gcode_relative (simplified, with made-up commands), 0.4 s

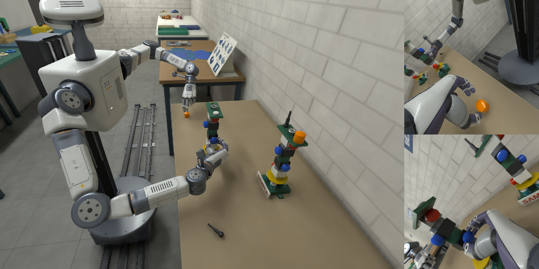R 565 -70 133, -26 96 -1, 96 26 0, 22, tips 15 26 124, 24 63 125, 6 64 125, -10 43 56, -22 42 51. L 377 325 67, 0 0 -100, 1 100 0, 47, tips 15 -15 124, 24 -78 125, 6 -78 125, -10 -40 66, -22 -39 59. Base. Camera 576 -763 669, -8 81 -59, 99 11 3

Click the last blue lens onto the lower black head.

T1 G91 G1 X-2.1 Y7.7 Z-0.3 A0.0 B0.0 C0.0 S6.8
